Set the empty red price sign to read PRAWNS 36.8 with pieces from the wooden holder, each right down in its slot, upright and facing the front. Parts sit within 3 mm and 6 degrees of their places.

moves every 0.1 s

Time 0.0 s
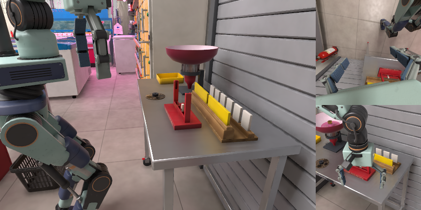C522 R466521357499600500445500584138e422405417

hold
B501498500
B503492500
B505483500
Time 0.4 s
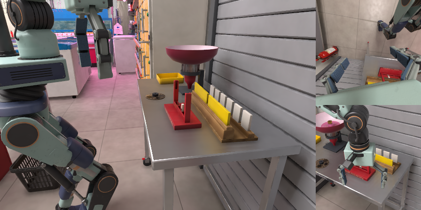C522 R467521355500600500445500584138e423405416

B508476500
B510471500
B510470500
B510470500
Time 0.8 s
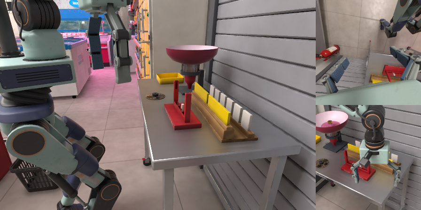C522 R478521347499600500445500584138e432405408

B509473500
B507480500
B504487500
hold
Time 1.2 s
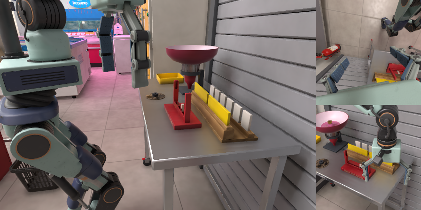C522 R484521342499600500445500584138e440405402

hold
hold
hold
hold
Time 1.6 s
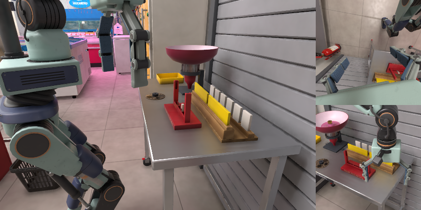C522 R484521342499600500445500584138e440405402

R504501505500503500482
R510503511500506500463
R517505520500511500500
R523507527500515500460
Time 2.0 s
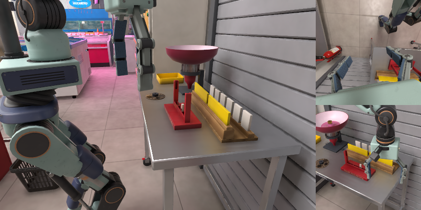C522 R490523348499600500456500590114e442405404

R526508531500517500463
R527508532500518500460
R528508532501519500473
R528508532501519500469
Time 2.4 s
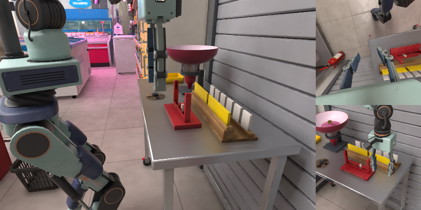C522 R502526361499600500482500598063e447407409

R527509532500519500500
R527508531500518499471
R527508532501518499500
R526509532501518500500
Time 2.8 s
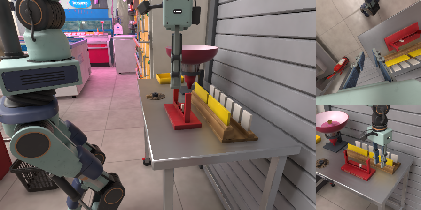C522 R514530375499600500509500600030e454410414

R527508532500518500500
R527508532500519499500
R526508531500519499500
R527509531501518500500
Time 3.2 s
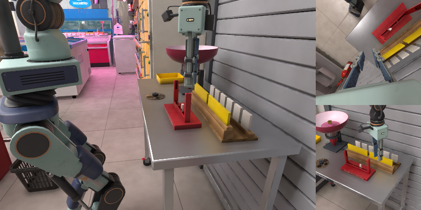C522 R526534388499600500537500593030e461414421

R527509532501518500500
R527509531500518499500
R526508532500519499500
R526509532500519500500
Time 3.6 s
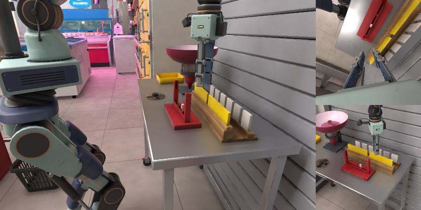C522 R538537401499600500561500579030e469420429

R527509531500518500500
R527509532500518499500
R526508531500518499500
R526509532501518500500
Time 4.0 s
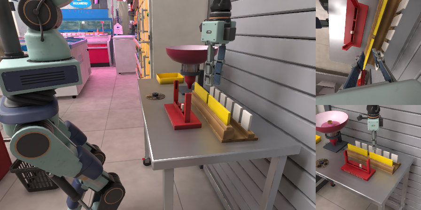C522 R550541415499600500580501560030e476429437

R527509532501518500500
R526509531500518499500
R526509532500519499500
R526509531500519500500
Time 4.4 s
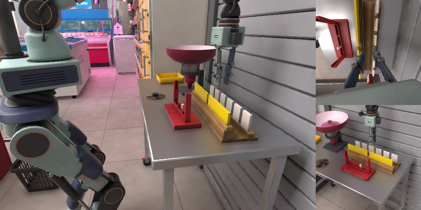C522 R562545428499600500594501535030e482440443

R527509531500518500500
R526508530500517499500
R519506523501513499500
R512504514501508499500
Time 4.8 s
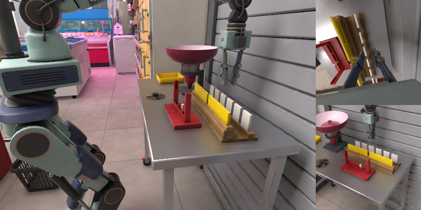C522 R572548439499600500599501514030e488453447

R506502506
R502501503
hold
hold
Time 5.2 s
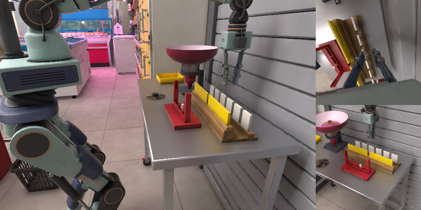C522 R573549440500600500599500512030e489455447

R497500504500500500500
R493501509
R487503517499500500500
R484507522499501500495e488493522
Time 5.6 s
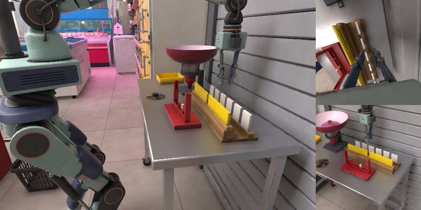C522 R569550445500600500599500512030e487452450

R486514521
R490523514499500500491
R495528506
R498527502
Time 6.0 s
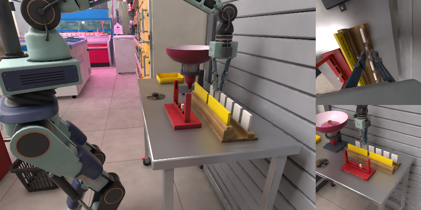C522 R566559451500600499599500511020e485454457

R499522500
R500515499
R500507500
hold
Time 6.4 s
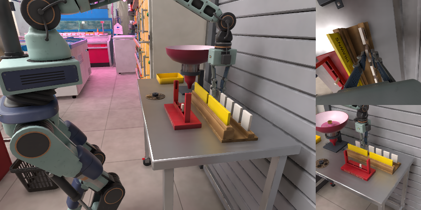C522 R566565451500600499599500511020e486458457

hold
R500500500500500500480
hold
hold
hold
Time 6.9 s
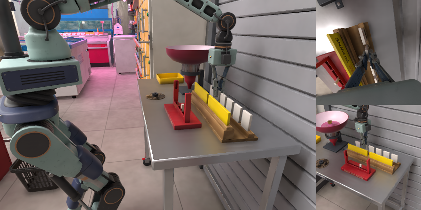C522 R566565451500600499599500511007e487458457

hold
hold
hold
hold
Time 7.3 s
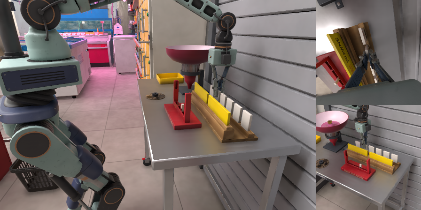C522 R566565451500600499599500511007e487458457

R500492500
R500485500
R500479500500496500500
R499477500500491500500
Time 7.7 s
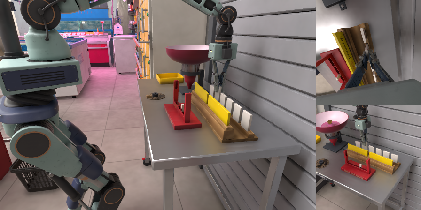C522 R566558451500600499599500516007e485454456

R498480500500486500500
R497487500500483501500
R498490500500481501500
R498490501500481500500
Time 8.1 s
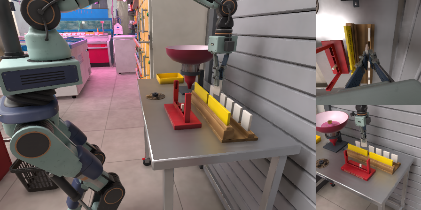C522 R565552451500600499592501540007e484449455

R496489501501481500500
R495490500500481500500
R495491499500482500500
R495491501500482500500
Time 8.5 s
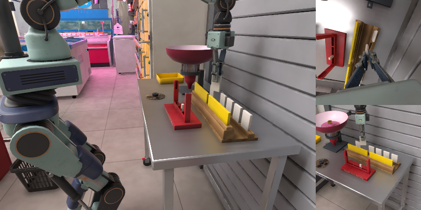C522 R563548451500600499577500564007e482445453

R495491500500481500500
R494492500500481500500
R494492499500482500500
R493492499500482501500
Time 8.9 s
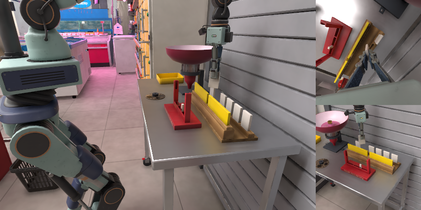C522 R560544451501600499555500583007e480440451

R492492499500481501500
R492493499500481500500
R493492499500482500500
R492493498500481500500
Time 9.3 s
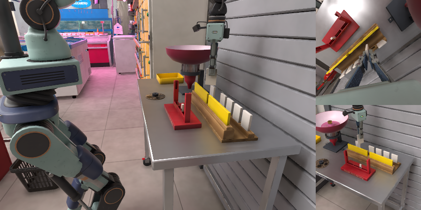C522 R557541450500600500530500595007e477435449

R492494499500481500500
R491494498500481500500
R491495498500481501500
R491496497500482501500
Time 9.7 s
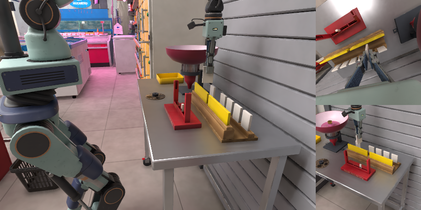C522 R553539450500600500501500600007e475431447

R490498497500482500500
R490499497500481500500
R490499497500481500500
R490500497500482500500
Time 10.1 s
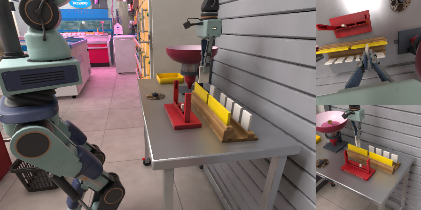C522 R549538449500600500473500596007e472427444

R490500496500482500500
R490501496499481500500
R491501496499481500500
R491501497500482500500
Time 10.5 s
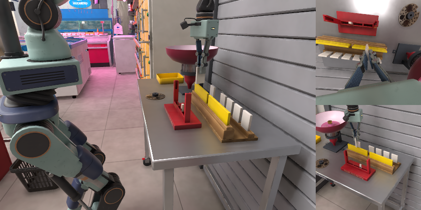C522 R544539447500600499447501585007e470423441

R490502496500481500500
R490502496500481500500
R490503496500481501500e496496496
R491503496500481500500
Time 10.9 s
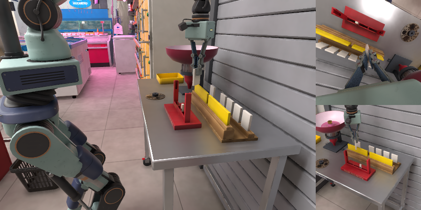C522 R540540446500600500425500566007e468421438

R491503497500481500500
R491502496500482500500
R491503496500482500500
R491503496500481500500
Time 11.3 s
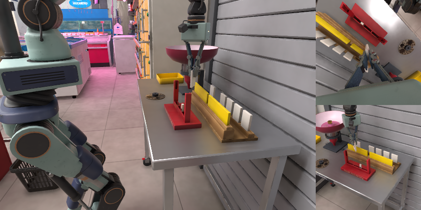C522 R536541444500600500410500543007e466419436

R490503496499481500500
R490504496499481500500
R491504496500482500500
R491503496500482500500
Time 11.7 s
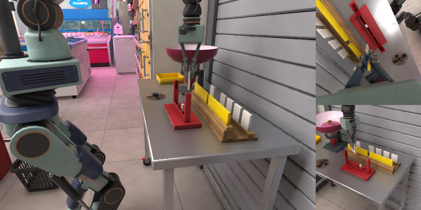C522 R532543442501600499401501516007e465417433

R491503496500481500500
R491504496500481500500
R492504496500483500500
R492503496500486500500
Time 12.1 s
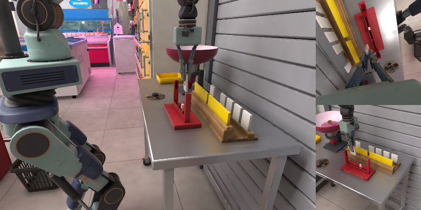C522 R528544441501600499401501489007e463416430

R495502498500492500500
hold
R500500500
hold
hold
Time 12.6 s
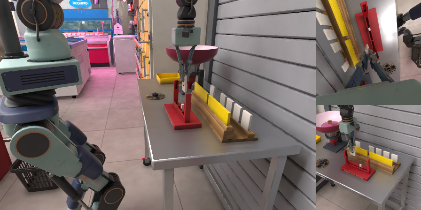C522 R527545441501600499401501484007e463415429

R498500500
R496501501500500501500
R496500502
R496500502500500501500
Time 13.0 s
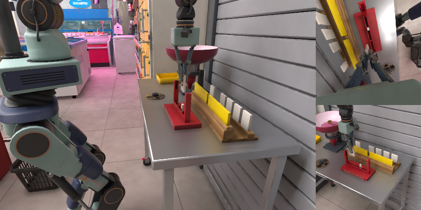C522 R526545441500600499401500484007e463415429

R497500501500500501500
R499500500
hold
hold
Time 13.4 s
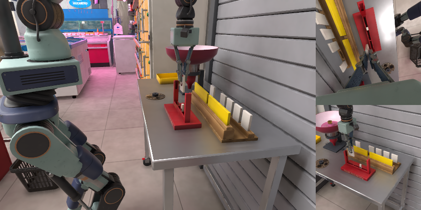C522 R525545441499600500401499484007e463415429

R497502500
R493505499
R490509499
R489513499
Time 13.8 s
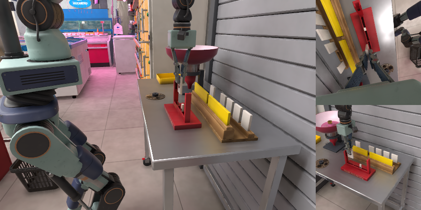C522 R522548441499600500401499484007e462415429

R492518499
R498519499
R500518500
R500517500
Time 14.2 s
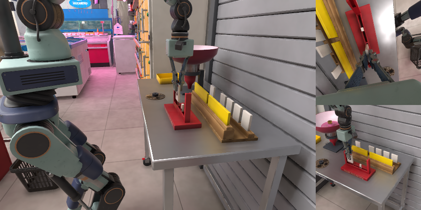C522 R521556441499600500401499484007e466418430

R500513500
R500511500
R500510500
R500510500
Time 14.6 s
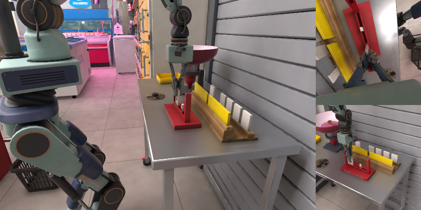C522 R521561441499600500401499484007e469421430

R500509499
R500507499
hold
hold
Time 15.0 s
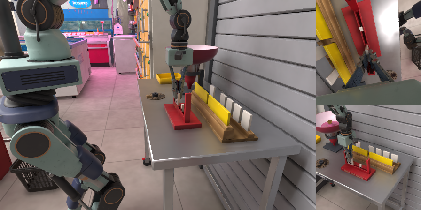C522 R521563441499600500401499484007e471422430

hold
R500501500499500500523
hold
R500500500
hold
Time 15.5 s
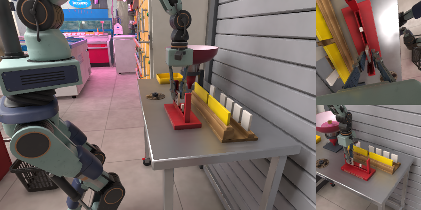C522 R521563441499600499401499484029e471422430

hold
hold
hold
hold
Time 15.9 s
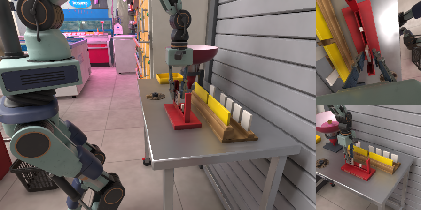C522 R521563441499600499401499484030e471422431

hold
hold
hold
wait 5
R500494500
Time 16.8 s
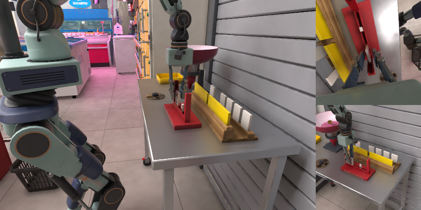C522 R521563441499600499401499484030e471422431

R501486500
R504476500
R509471499
R522475497
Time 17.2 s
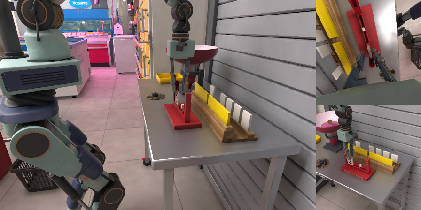C522 R523554441500600499401499484030e466418429

R535483494500501500500
R546491494500502500500
R551495495500502500500
R553501496500502500500
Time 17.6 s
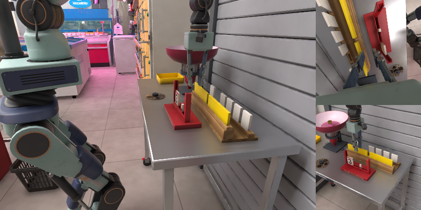C522 R541549438499600499401499486030e473424428

R552505497500502499500
R550509498
R543510499
R533510499
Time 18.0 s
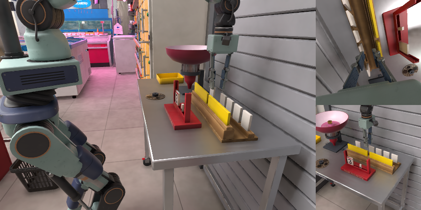C522 R562552436499600499401499488030e486441427

R520507499
R509503499
R503500500
hold
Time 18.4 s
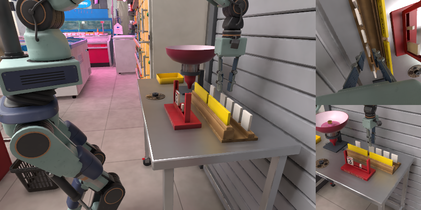C522 R567554436499600499401499488030e489446427

hold
R500505500500501500497
R500512501500501500491
R500520501500500500500
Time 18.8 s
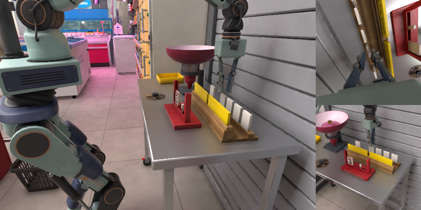C522 R567556436500600499401500489021e489447427

R500524501500499500497
R500521501
R500514501
R500507501
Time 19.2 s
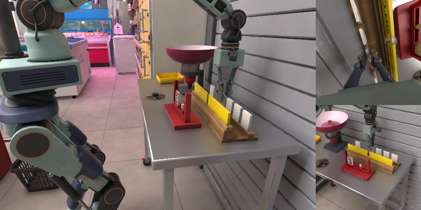C522 R567565436499600499401499488017e491452428

hold
hold
R500500500500500500482
hold
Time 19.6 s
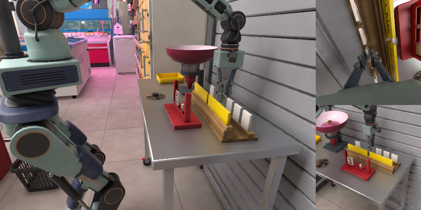C522 R567565436500600499401500488016e492452428

hold
hold
hold
hold
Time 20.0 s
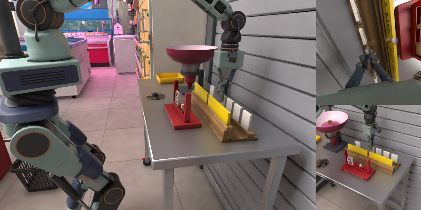C522 R567565436500600499401499488007e492452428

hold
hold
R500492500
R499484500500501500500
R499478500500505500500
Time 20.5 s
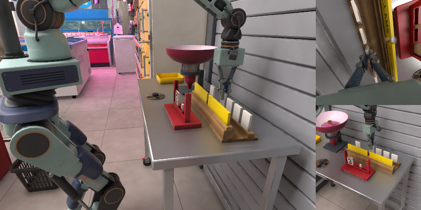C522 R567562436500600499401500488007e491450428

R499477500500509500500
R499481500500514500500
R499486500500517500500
R499489501501518500500
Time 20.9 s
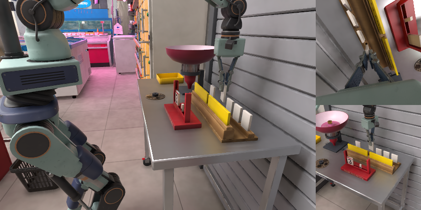C522 R567554436500600499400500508007e488445429

R498489500501520500500e495493507
R496490500500519501500
R495490501500519501500
R495490500500519500500
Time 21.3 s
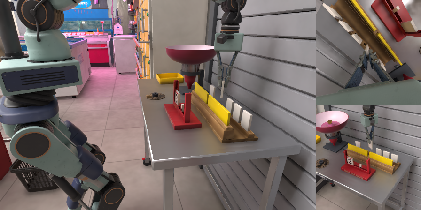C522 R565549437499600500407500536007e486442432

R495491499500519500500
R494492500500519500500
R493492499500519501500
R493492499500519501500
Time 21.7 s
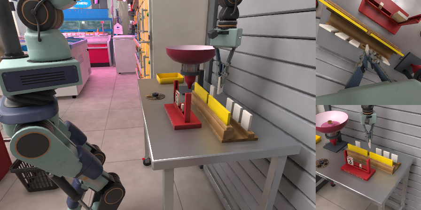C522 R563546436500600500421500562007e483438433

R493492499500519500500
R492493499500519500500
R492493498500519500500
R492493498500519500500
